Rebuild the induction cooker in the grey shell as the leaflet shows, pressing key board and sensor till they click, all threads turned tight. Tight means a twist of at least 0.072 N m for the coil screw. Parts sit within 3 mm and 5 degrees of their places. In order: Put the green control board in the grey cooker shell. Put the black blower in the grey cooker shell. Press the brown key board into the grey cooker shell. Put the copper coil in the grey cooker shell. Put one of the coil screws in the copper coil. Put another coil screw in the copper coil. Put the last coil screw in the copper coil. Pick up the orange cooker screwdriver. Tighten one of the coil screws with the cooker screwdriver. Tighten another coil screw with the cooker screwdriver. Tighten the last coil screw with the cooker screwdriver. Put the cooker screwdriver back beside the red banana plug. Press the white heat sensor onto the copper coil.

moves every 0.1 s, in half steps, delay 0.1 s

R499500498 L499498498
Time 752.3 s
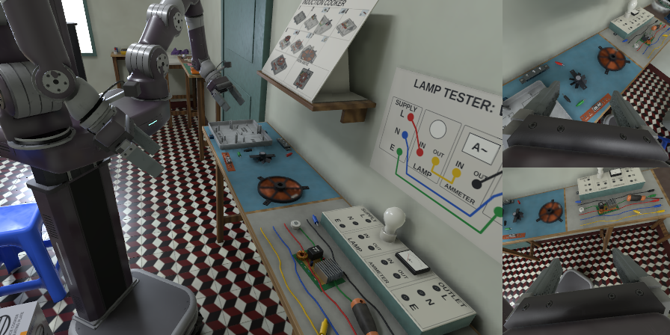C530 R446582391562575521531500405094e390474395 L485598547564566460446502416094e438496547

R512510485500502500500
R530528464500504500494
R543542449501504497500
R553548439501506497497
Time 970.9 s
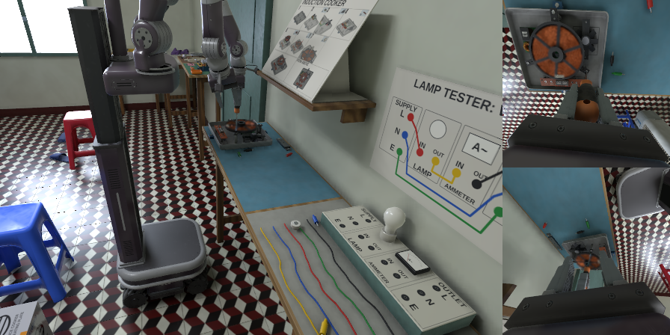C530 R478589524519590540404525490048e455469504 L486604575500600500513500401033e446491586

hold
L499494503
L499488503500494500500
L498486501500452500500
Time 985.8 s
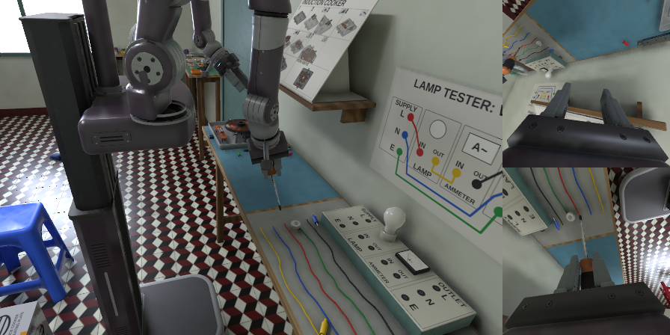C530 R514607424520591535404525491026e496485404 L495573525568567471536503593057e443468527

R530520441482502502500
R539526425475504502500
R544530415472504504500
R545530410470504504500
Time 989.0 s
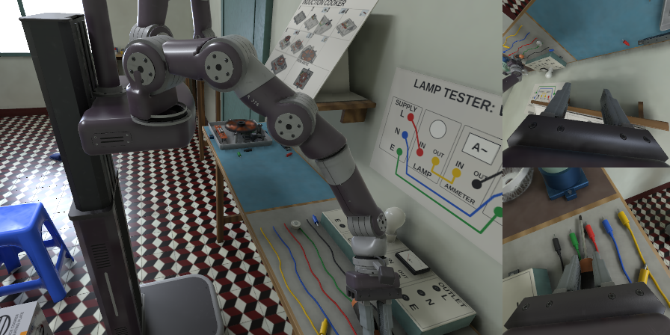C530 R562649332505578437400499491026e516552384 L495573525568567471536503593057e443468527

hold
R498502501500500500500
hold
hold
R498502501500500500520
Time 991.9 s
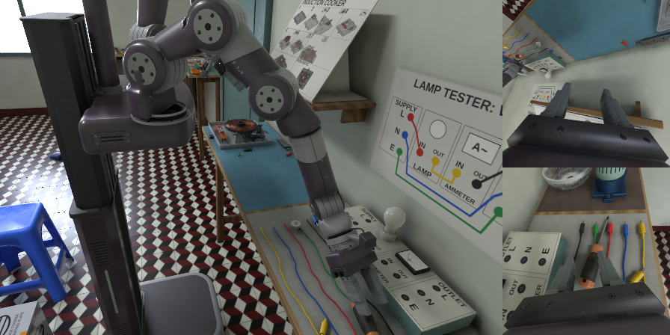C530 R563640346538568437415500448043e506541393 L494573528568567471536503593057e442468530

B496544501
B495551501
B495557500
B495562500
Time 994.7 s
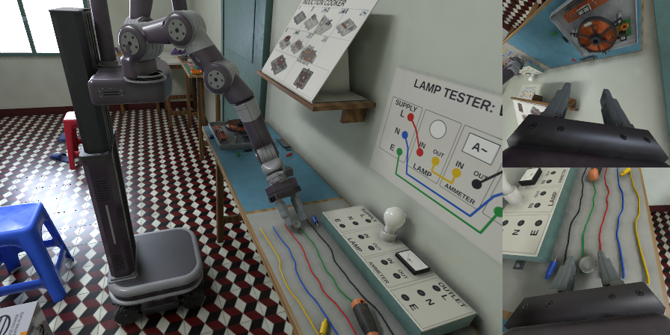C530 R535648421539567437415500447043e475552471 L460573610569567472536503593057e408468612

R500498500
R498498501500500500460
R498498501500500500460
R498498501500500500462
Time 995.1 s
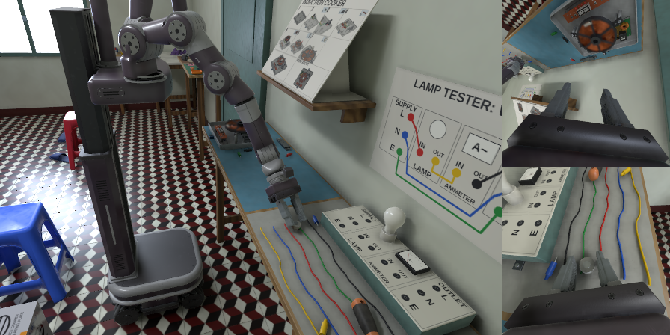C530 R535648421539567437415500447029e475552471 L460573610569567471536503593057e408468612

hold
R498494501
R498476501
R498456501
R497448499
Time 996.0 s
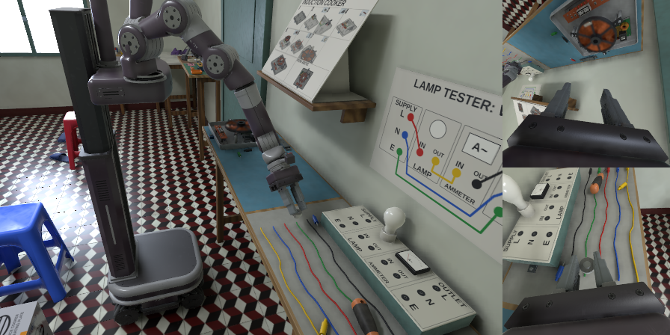C530 R535637421539567437415500447028e475541471 L460573610569567471536503593057e408468612

hold
R488494532
R476490566
R471486586500498500500
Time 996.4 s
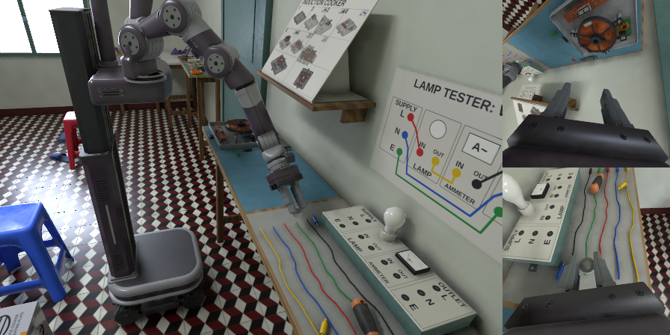C530 R535637424539567437415500447028e475540473 L460573609569567472536503593057e408468612

R468488596500496500500
R467488599500494500500
R469490598500492500500
R469490598500488500500
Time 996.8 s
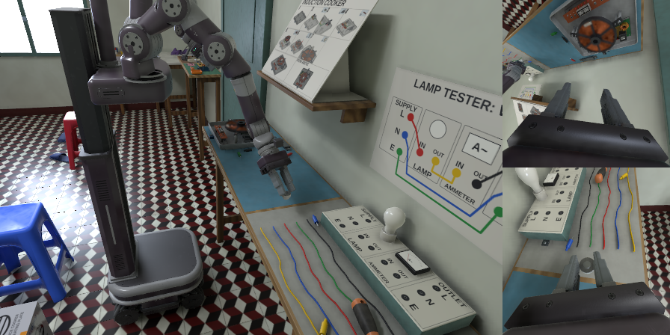C530 R528634444541567438417500445028e472534485 L460573610569567472536503593057e408468612

R469488600500486500500
R469488600500484500500
R469490600501482502500
R469490600503480501500
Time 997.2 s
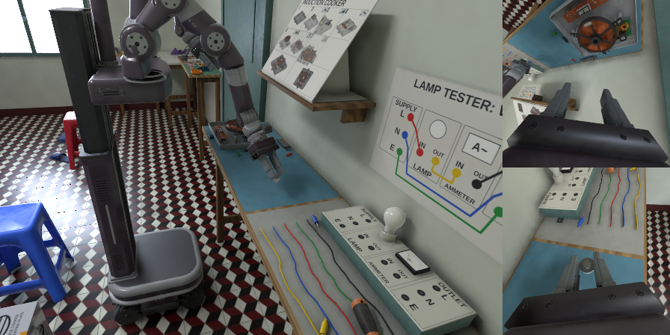C530 R522632466548566442423500436028e468529498 L460573610569567472536503593057e408468612

R471488599502478499500
R472488601500474500500
R472490601500472500500
R472490601500470500500
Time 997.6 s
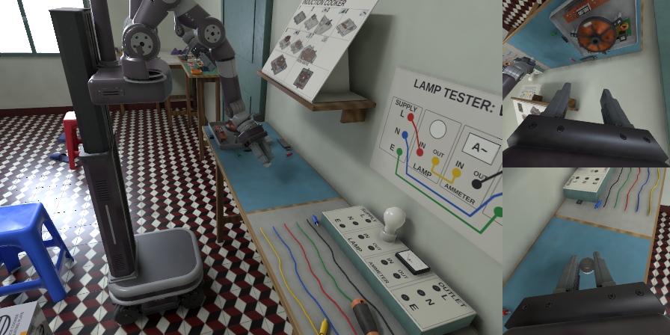C530 R516629489557567451435500424028e462525510 L460573610569567471536503593057e408468612

R472488601500468500500
R470488602503466501500
R471488604503466501500
R471488604500468500500e469488545
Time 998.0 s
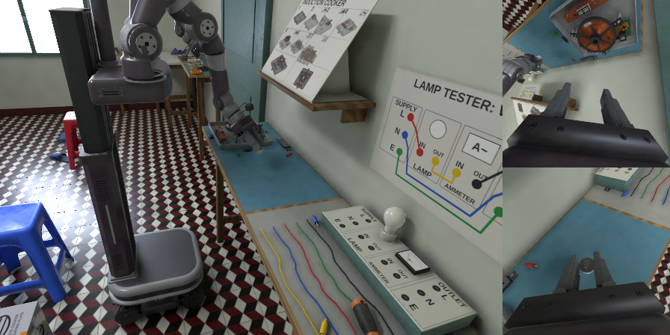C530 R510627511566567466454500411028e454522520 L460573610569567471536503593057e408468612

R471488604500468500500e472488542
R471488604501466502500e470492536
R470490602501466502500e468494530
R468488602502466499500e468496530
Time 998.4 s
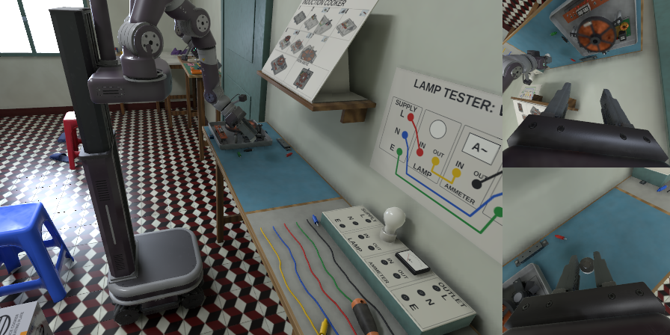C530 R504625534572567483477499403028e447520529 L460573610569567471536503593057e409468613

R467486605502466499500e470496530
R467488605503466501500e473496526
R469488604501466502500e475498526
R466486603500466500500e477500525
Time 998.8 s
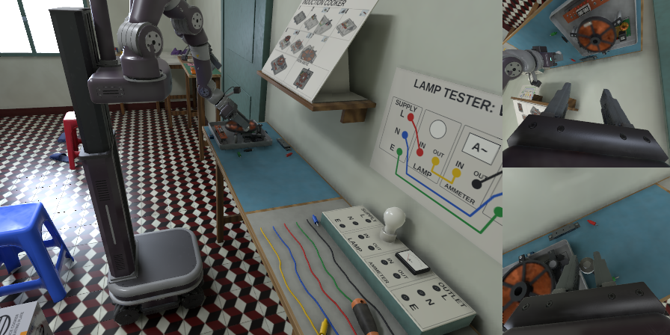C530 R497622557575567501502500400028e440519536 L460573610569567471536503593057e409468612

R466486603502466499500e479500524
R466486603502466499500
R466486603501466502500
R469488593501470502500
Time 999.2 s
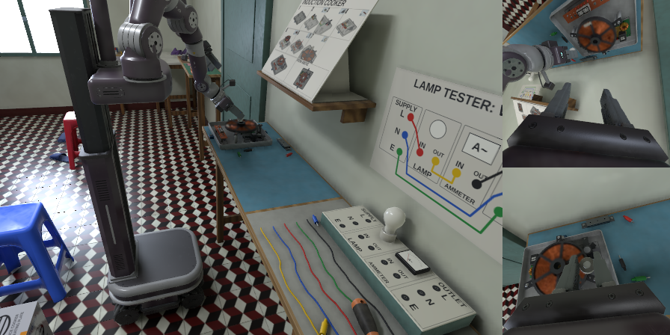C530 R490620580572566519526500404028e435519541 L460573610569567471536503593057e408468612

R472490578502474499500
R484492546502484499500
hold
R498498501
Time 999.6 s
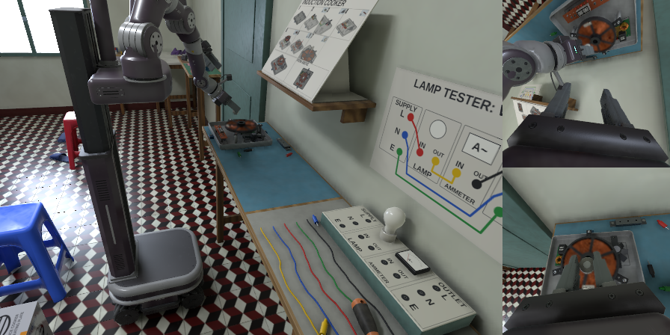C530 R485618597567567532543500410028e433520545 L460573610569567471536503593057e408468612

hold
R502500499
R515516505
R527532510500498500500
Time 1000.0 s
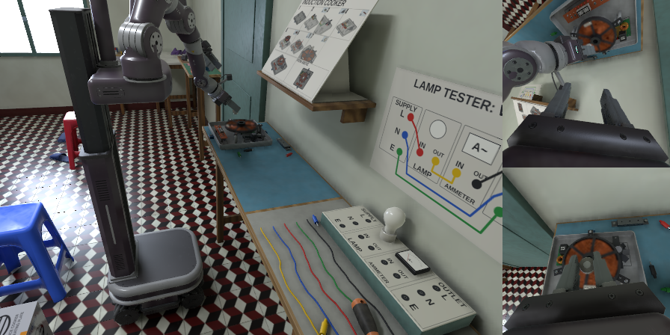C530 R486618597567567532543500410028e433520545 L460573610569567471536503593057e408468612

R532538512
R531538510
R519532506
R504524501
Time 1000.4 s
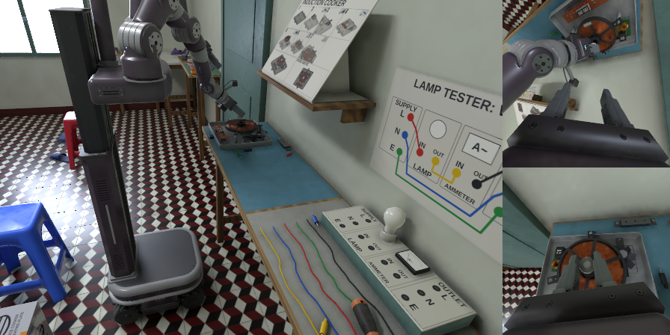C530 R492627600567567532544500410028e437529548 L460573610569567471535503593057e408468612

R499516498
R499514498
R499518498
R499524496
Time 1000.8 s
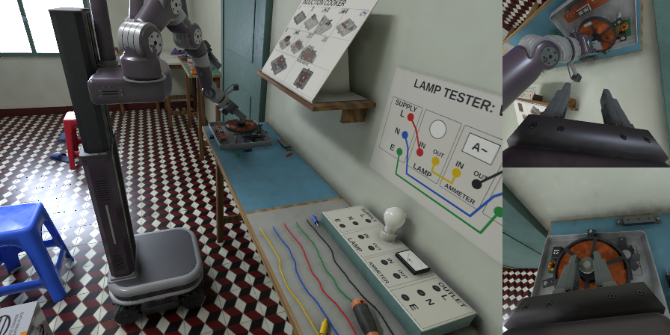C530 R493630600568566533544500410028e438533548 L459573610569567471536503593057e408468612

hold
hold
hold
hold
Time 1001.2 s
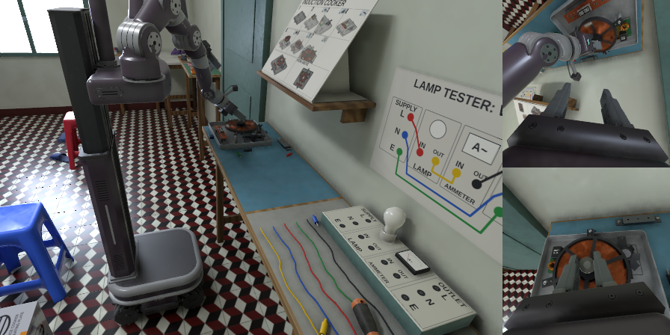C530 R493631600568565533544500410028e438534548 L459573609569567472536503593057e408468612

R502508499
R500494500
R494480496
R486466490
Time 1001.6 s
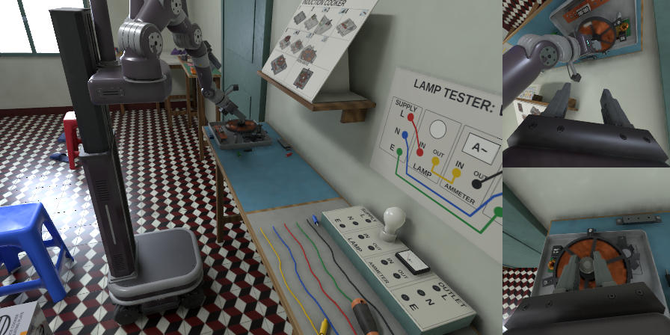C530 R493630600567567533544500410028e438533548 L460573610569567471536504593057e408468612

R475462483
R473464484
R483478489
hold
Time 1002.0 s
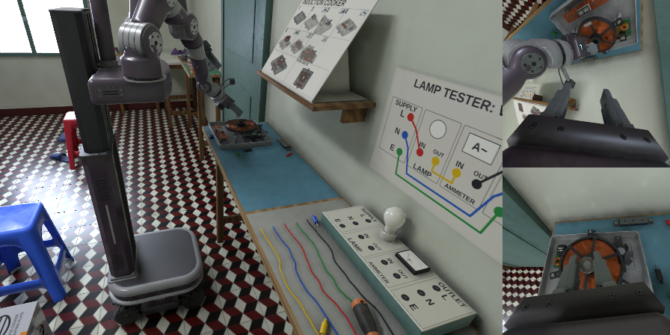C530 R488623598567567533544500410028e435525546 L459573610569567471536503593057e408468612

hold
hold
hold
hold
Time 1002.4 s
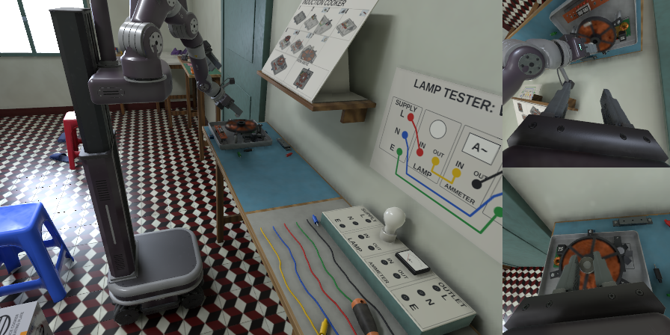C530 R488623598567567533544500410028e435524546 L460573610569567471536504593057e408468612

hold
R499498496
hold
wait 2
R515514505
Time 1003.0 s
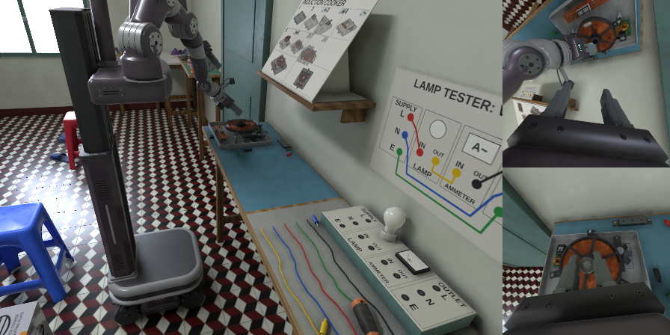C530 R488623598567567533544500410028e435524546 L460573610569567471536503593057e408468612

R528532513
R522534509
R510526503501500502500
R502520499
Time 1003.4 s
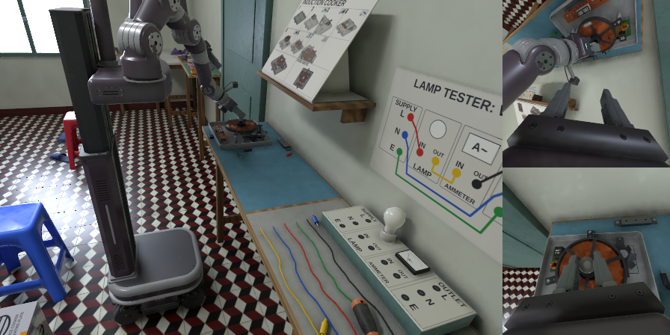C530 R492628600567567532544500410028e438530548 L460573610569567471535503593057e408468612

R497516497
R497514499
R499518496500500500500
R499520498
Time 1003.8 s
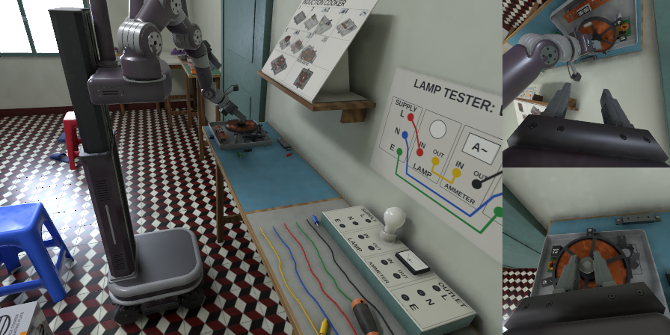C530 R493631600567566533544500410028e438534548 L459573610569567472536503593057e408468612

hold
hold
hold
hold
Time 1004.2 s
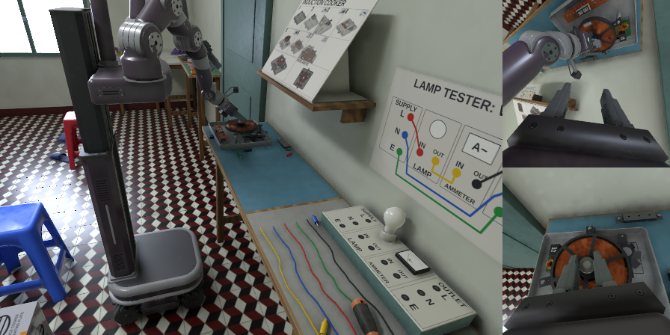C530 R493633600567567532543500410028e438535548 L460573610569567471536503593057e408468612

R499512496
R498518494
R496526495
R495532493
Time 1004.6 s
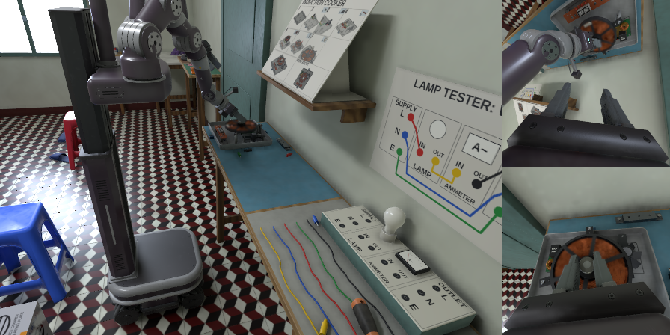C530 R493633600568566533543500410028e438536548 L459573610569567471536503593057e408468612

hold
hold
hold
hold
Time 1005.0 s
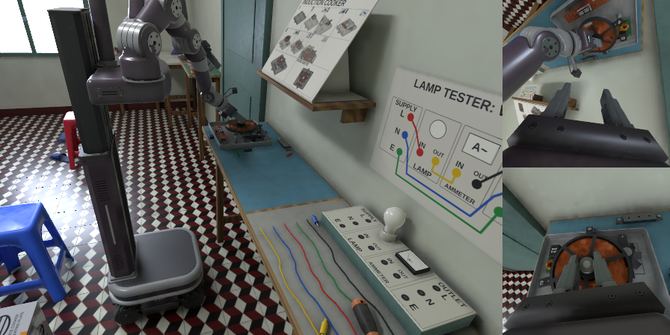C530 R493633600569564533543500410028e437537548 L459573609569567472536503593057e408468612

hold
R498512494
R499498496
R499494498
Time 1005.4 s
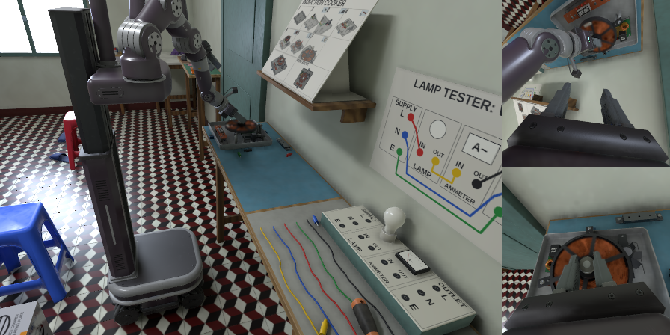C530 R493634600568566533544500410028e438537548 L460573610569567471536503593057e408468612

hold
hold
hold
hold
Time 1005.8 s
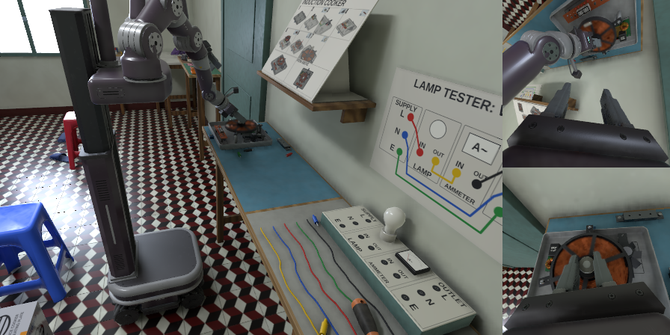C530 R493634600567567532544500410028e438536548 L460573610569567471536503593057e408468612

R499494498500500500515
hold
hold
hold
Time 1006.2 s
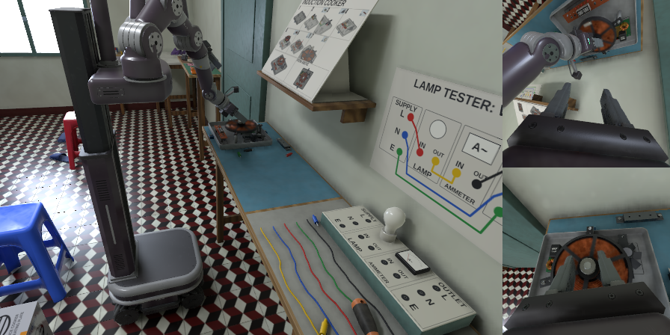C530 R493633600567567532544500410043e438535548 L460573610569567471536503593057e408468612

R496496495
R484474491
R471452485
R466442480
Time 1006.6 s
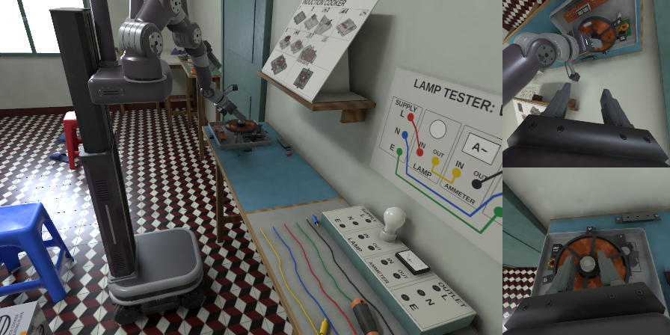C530 R491629599567567533544500410043e437532548 L460573610569567471536504593057e408468612

R463440479
R463438479
R466438480
R467442480
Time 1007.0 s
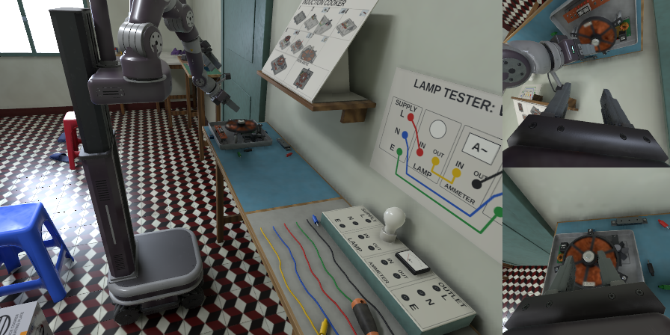C530 R483616595567567533544500410043e432519544 L460573610569567471536503593057e408468612

R468448482
R481468488
R494488494
hold
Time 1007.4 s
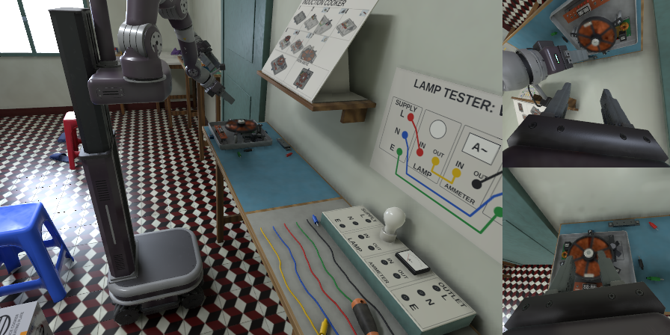C530 R478607593567567533544500410043e428508540 L460573610569567471536503593057e408468612

hold
hold
hold
hold
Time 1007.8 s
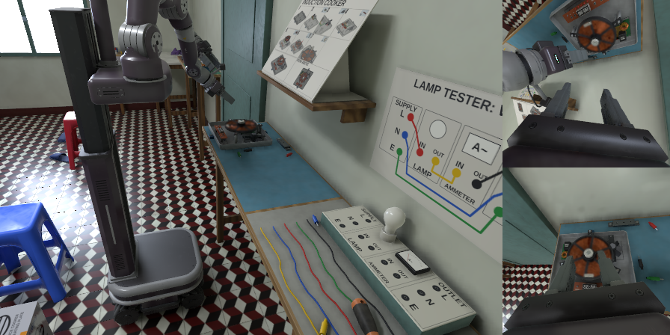C530 R478607593567567532544500410043e428508540 L460573610569567471536503593057e408468612

hold
hold
hold
hold
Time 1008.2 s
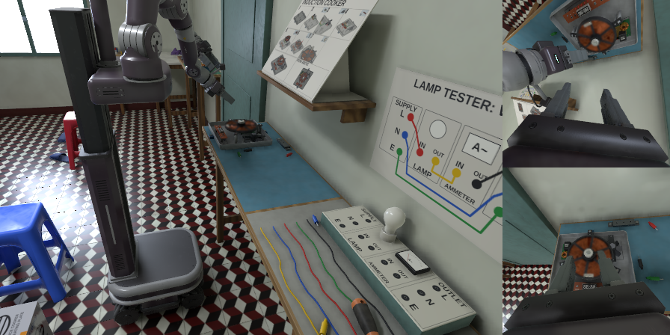C530 R478607593567567532544500410043e428508540 L460573610569567471536503593057e408468612

hold
hold
hold
hold
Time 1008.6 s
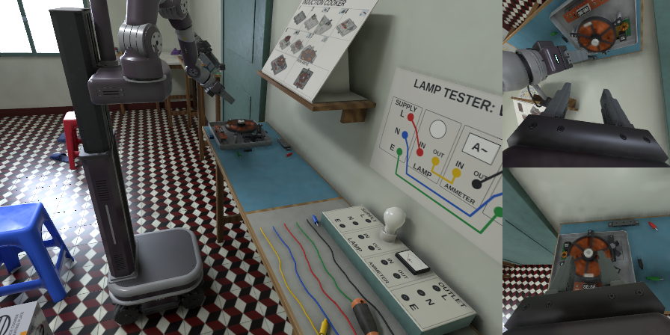C530 R478607593567567532544500410043e428508540 L460573610569567471536503593057e408468612

done
